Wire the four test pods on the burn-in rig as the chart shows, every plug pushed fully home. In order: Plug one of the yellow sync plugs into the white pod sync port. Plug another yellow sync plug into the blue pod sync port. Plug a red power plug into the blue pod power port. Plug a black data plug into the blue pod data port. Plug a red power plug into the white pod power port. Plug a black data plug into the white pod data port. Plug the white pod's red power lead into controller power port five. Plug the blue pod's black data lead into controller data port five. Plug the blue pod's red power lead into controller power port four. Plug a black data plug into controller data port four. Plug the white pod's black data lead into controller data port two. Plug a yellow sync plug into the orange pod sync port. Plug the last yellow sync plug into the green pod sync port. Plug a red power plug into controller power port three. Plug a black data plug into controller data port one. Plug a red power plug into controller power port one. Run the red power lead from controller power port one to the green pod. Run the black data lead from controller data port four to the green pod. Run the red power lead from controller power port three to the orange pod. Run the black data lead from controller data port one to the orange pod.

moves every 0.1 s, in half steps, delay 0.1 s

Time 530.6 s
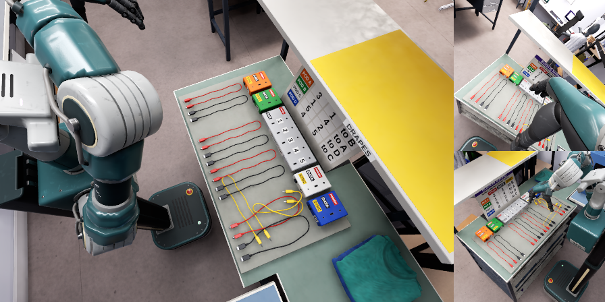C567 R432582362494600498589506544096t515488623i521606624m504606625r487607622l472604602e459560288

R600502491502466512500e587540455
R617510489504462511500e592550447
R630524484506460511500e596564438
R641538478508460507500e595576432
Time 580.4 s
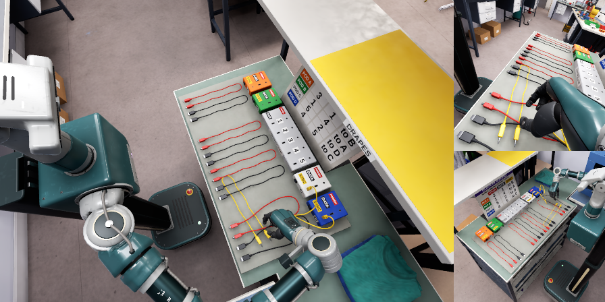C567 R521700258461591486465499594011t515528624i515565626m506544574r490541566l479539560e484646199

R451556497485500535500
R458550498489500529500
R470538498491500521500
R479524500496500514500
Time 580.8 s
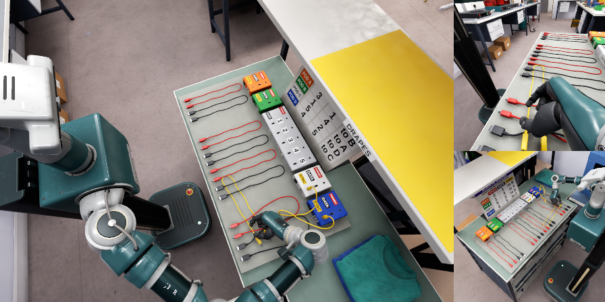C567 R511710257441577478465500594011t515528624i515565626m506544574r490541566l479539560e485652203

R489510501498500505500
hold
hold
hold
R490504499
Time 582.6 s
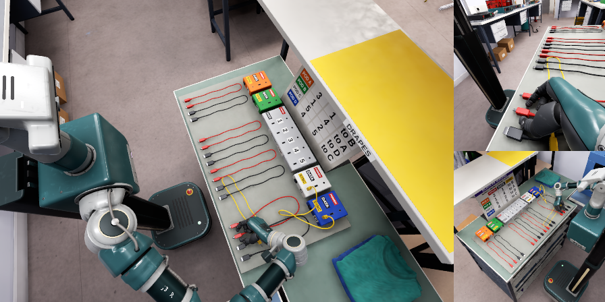C567 R499721253438575477465500594011t516528624i516565626m506544574r490541566l479539560e481654199

R493506499t499506500i500493500
R495506498498500501500t498506499i500492499
Rt499506500i501491499
Rt499505500i501490499
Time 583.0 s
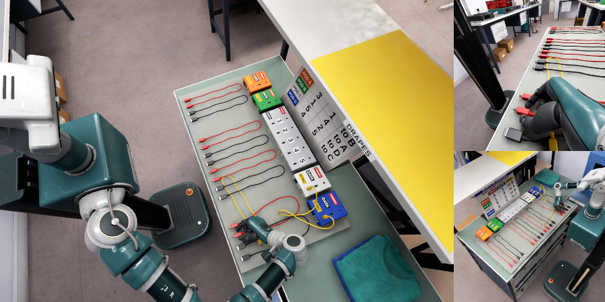C567 R499721254437575477465499594005t516533625i516561627m506544574r490541566l479539560e481654199

Rt499505500i501490499
Rt499505498i501489496m500500499l500500499
Rt500511496i502484494m500500497r500500497l501500498
Rt500516493i503479491l501501497
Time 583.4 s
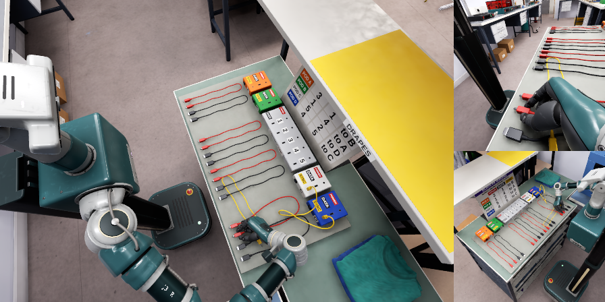C567 R499721253437574477465500594001t516535625i516559627m506544574r490541566l478539560e481654199

Rm500500497r500500497
Rt501517494m500500497r500500497l501500497
R495506496t501516495i504480493m500500497l501500498
Rm500500497r500500497l500500498
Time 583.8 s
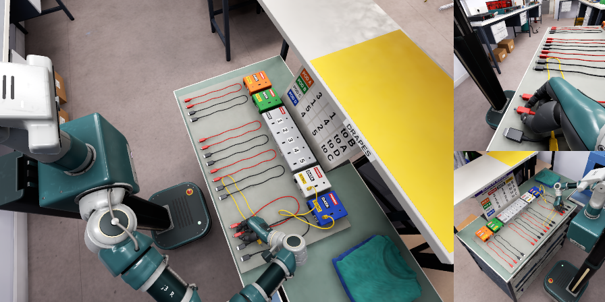C567 R499721253437574477465499594000t516536624i516558626m506544570r490540562l479539556e481655199

Rm500500497l500500498
R495498498i500478492m500500497r500501497l500500498
R495490498499502498500
R500474500502506495500m500500497r500501498l500501498
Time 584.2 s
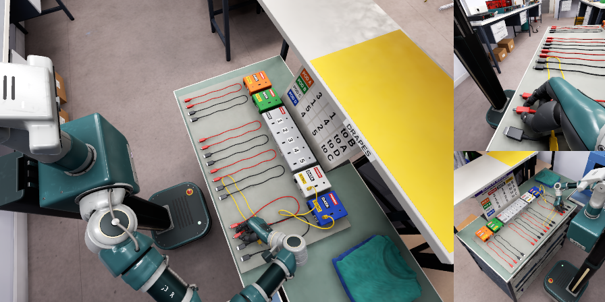C567 R499721253437574477465500594000t515537624i516559627m506544566r490541559l479539553e481654199

R509456504503512489500t501514495i503482493
R520442507505520479500t501509497i503487495m500501498r500501498l500501499
R529434507505528472500t501508497i502489496l500501499
R535434510505532468500i502490497r499501500l500501500
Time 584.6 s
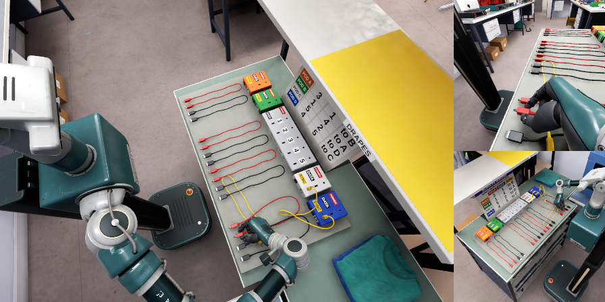C567 R502714254442580483473501596001t515535625i516557626m506545563r490542557l478540552e477650194

R543438513504536466500t501510497m500500501
R553444517502536462500
R561452519500536462500
R565460524496536463500
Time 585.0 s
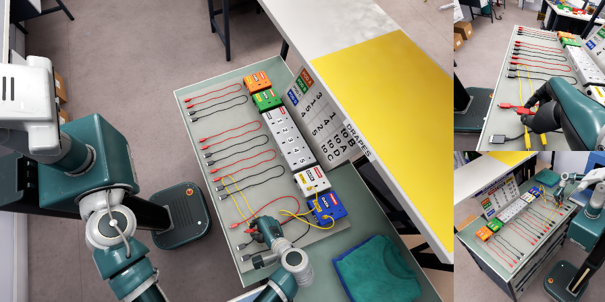C567 R512702256461592497497502600002t515534624i516558627m506545564r490542557l478541552e470641186

R571464525493538463500i501489496
R573468526492538464500t502512497i502487496
R576468527491538462500t502514496i502486495m500500499
R576472527491536462500t502516495i502484494r500501499e514494508
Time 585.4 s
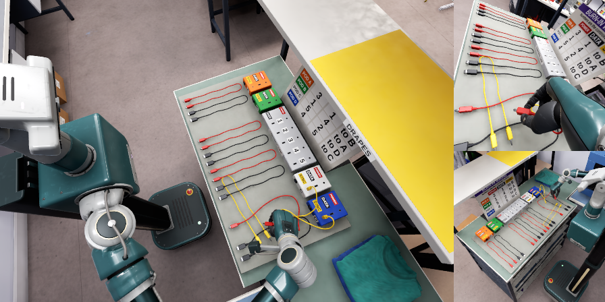C567 R528695261486599500524504597002t515534624i516557626m506545564r490542557l478541552e469639185

R577476529489536463500t502517495i502483494l500500499
R581482531484536466500t502518494i503481493
R587490534480536468500
R592498534477538470500
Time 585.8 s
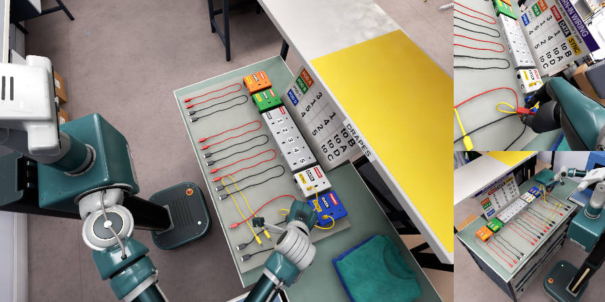C567 R546690267510599492549502587001t515535625i516557627m507545563r490543556l478541551e474639189

R594504535475538470500
R597504536473538471500
R597506536471538472500e572520598
R597508536470538473500e567514607
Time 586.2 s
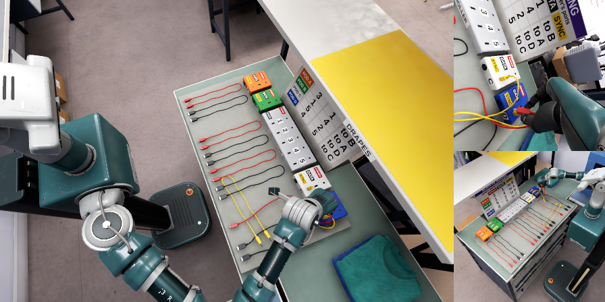C567 R566690273525592471570503571001t515535625i516557627m507545563r490543556l478541551e488644203

R595512532470536473500
R581522524470534475500
R565532510474532478500
R544544497477526483500
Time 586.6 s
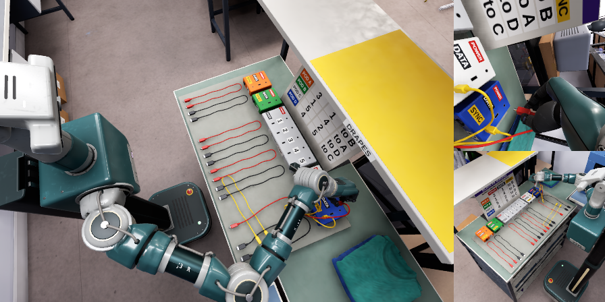C567 R586692278530579447586502550001t515535625i516557627m507545563r490543556l478541551e500647225

R526552486480520488500
R511550483485514493500
R505540484491510496500
R501526490t502513496i502486495m500500499
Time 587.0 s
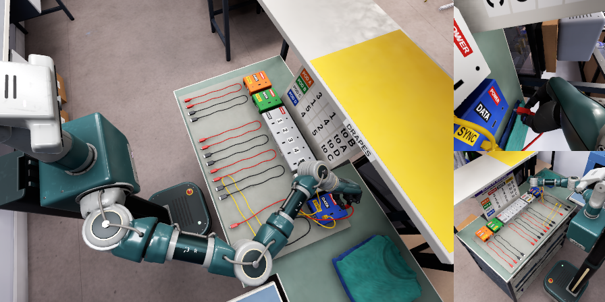C567 R593701276527568432593499537001t515535625i516557627m507545563r490543556l478541551e503652238

R500514496t502509498i502490497
R497506499t502509497m500500501l501500501
Rr500500501
Rt501510497
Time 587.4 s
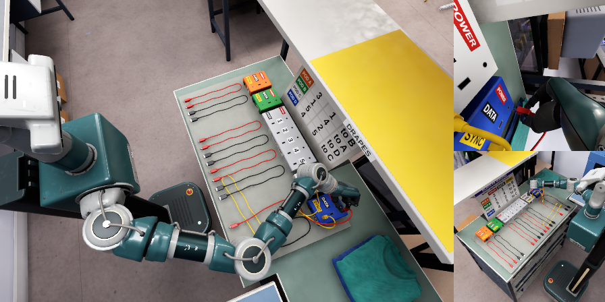C567 R594705274526567431594499535002t516534625i516557627m507545563r490543556l478541551e502654239

R496498502
R496498502499500498500
R496504505495500498500
R497508506490500499500
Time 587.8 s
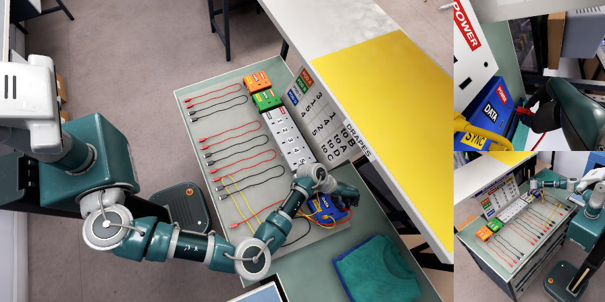C567 R593705274527567430594499535002t516534625i516558627m507545564r490543557l478541552e502654239

R497512506490500499500
R497510504
R496510502497500499500
R498506501
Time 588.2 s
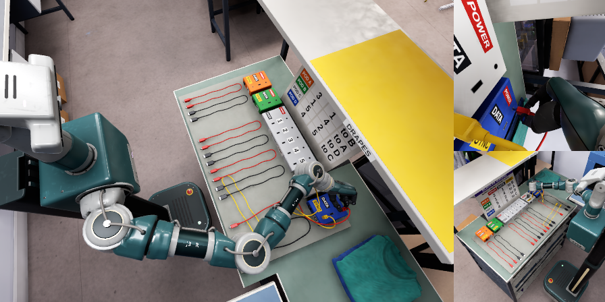C567 R593707275527563427594500535002t516534625i516558627m507545564r490543557l478541552e502656242

hold
hold
Rt501512496i501488496
Rt502513496i502487496
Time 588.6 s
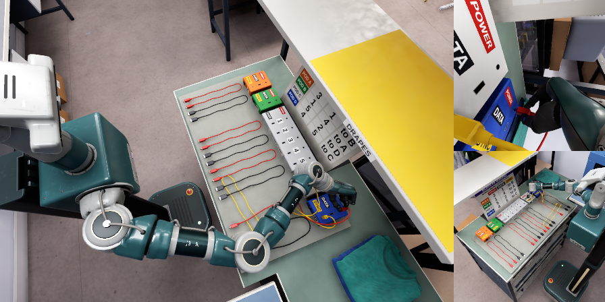C567 R593708275527562427594500535002t515534625i516558627m507545564r490543557l478541552e502656242

Rt503517495i503483494
R497502499t504525490i505474489
R495506498t504532485i506467483
R494510497m500500499r500500499
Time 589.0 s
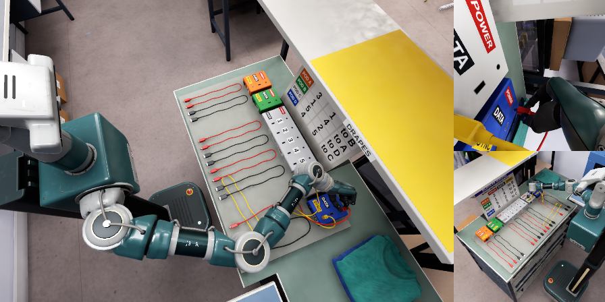C567 R593708275527562427594500535000t515536624i516557627m507545564r490543557l478541552e502656242

R494514497l500500499
R494516497t505530486i507466483
R494518497
hold
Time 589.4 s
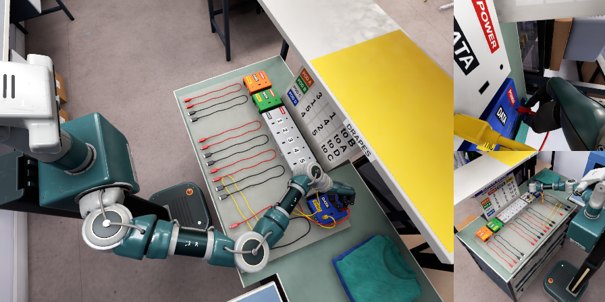C567 R593709275528562427594499535000t514537624i516558627m507545563r490543556l478541551e502657242

hold
hold
R493514495t507531485i508464481
R492516493t507532484
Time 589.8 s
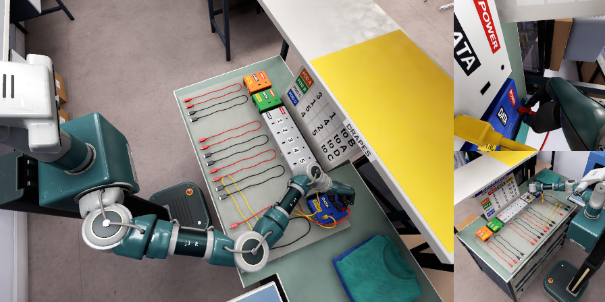C567 R593709275528562427594499535000t514537624i516558627m507545563r490543556l478541551e502657242

R492518493
R493520492
R492522493
R491522491t505531485i508463480
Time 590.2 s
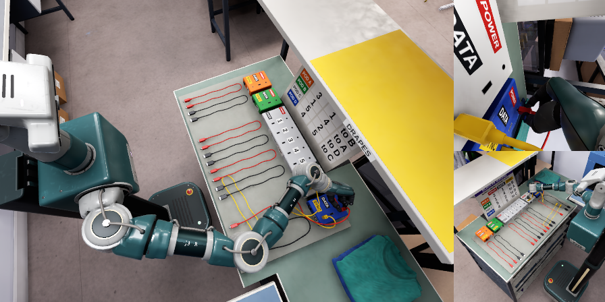C567 R593710275529562427594499535000t514538624i515559627m507545563r490543556l478541551e502657242

hold
hold
hold
R495506498t503516494i504479492
R497500504t500499500i500499500e506490511
